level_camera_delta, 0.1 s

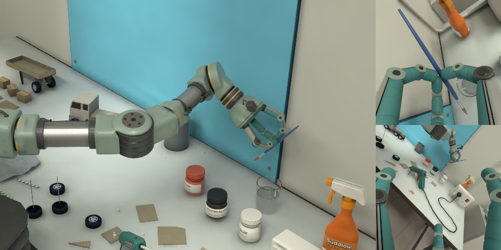R -197 843 814, 42 7 90, 90 -16 -41, 142, tips 0 -82 147, 71 41 147, -71 41 147. L 260 833 1373, 74 55 -38, -56 21 -80, 4, tips 0 13 133, 7 -6 132, -6 -6 133. Camera 1802, 2 50 87, 100 -3 0

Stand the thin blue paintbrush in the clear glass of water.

R500500500 L519503463487500487496t500494496i499505498m502506497
